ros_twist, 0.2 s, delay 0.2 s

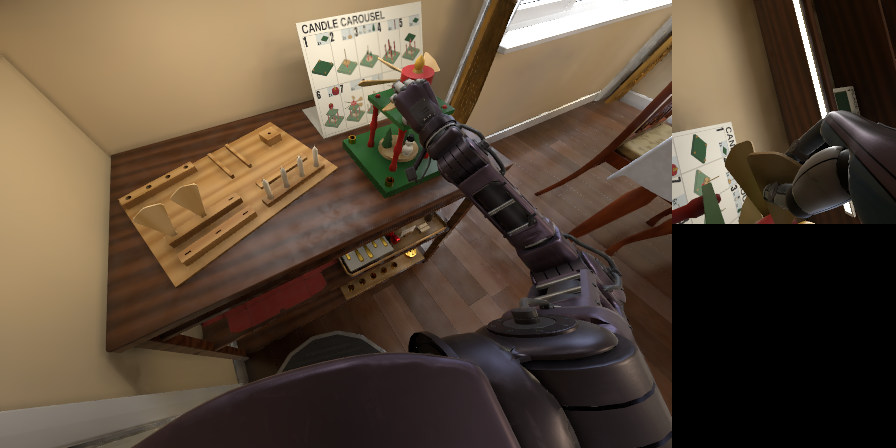R 563 -248 221, 94 -11 -34, 34 56 76, 1, tips 13 31 104, 17 43 106, 3 45 104, -10 40 102, -23 40 91. Base. Camera 118 -18 484, 53 -12 -84, -22 -98 0

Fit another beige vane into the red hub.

twist: {linear: {x: 0.080, y: 0.033, z: 0.001}, angular: {x: 0.00, y: -0.03, z: -0.86}}
gripper: {position: 0.000}
thumb: {thumb_x: 0.000, thumb_y: 0.000, thumb_z: 0.000}
index: {index_x: 0.000, index_y: 0.000, index_z: 0.000}
middle: {middle_x: 0.000, middle_y: 0.000, middle_z: 0.000}
ring: {ring_x: 0.000, ring_y: 0.000, ring_z: 0.000}
little: {little_x: 0.000, little_y: 0.000, little_z: 0.000}
cmd_vel: {linear: {x: 0.000, y: 0.000}, angular: {z: 0.00}}
